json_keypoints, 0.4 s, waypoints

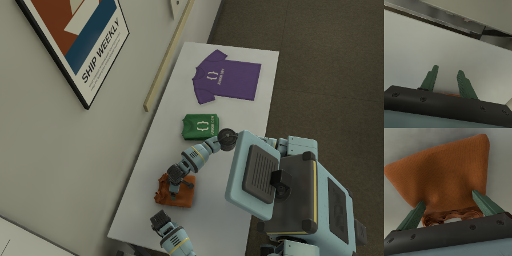R 676 -51 43, 16 0 -99, -1 100 0, 106. L 649 191 96, 1 -4 -100, 100 -1 2, 43. Base. Camera 298 553 1638, 19 -52 -83, -98 -19 -10
{"right": {"points": [656.8, -51.7, 161.1, 676.4, -114.2, 42.5, 675.4, 11.6, 42.8]}, "left": {"points": [647.7, 195.8, 216.2, 681.0, 190.3, 96.8, 618.0, 191.1, 95.9]}, "base": [0.0, 0.0, 0.000]}

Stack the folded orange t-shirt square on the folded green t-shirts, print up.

{"right": {"points": [657.4, -54.6, 152.4, 678.0, -116.6, 33.6, 677.0, 9.3, 34.5]}, "left": {"points": [646.3, 195.5, 216.2, 681.0, 190.4, 97.2, 618.1, 191.2, 95.5]}, "base": [0.0, -0.1, 0.000]}
